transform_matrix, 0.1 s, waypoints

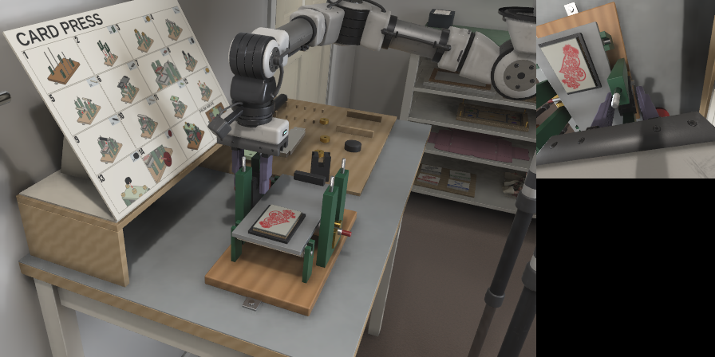R 650 388 118, 0 0 -100, 100 -2 0, 39. Base. Camera 357 1095 550, 30 -82 -48, -93 -37 4
matrix: 0.023 1.000 0.000 0.650 1.000 -0.023 -0.003 0.388 -0.003 0.000 -1.000 0.118; gripper: 0.039
base: 0.000 0.000 0.000

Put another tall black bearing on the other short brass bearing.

matrix: 0.023 1.000 -0.005 0.650 1.000 -0.023 0.003 0.388 0.003 -0.005 -1.000 0.138
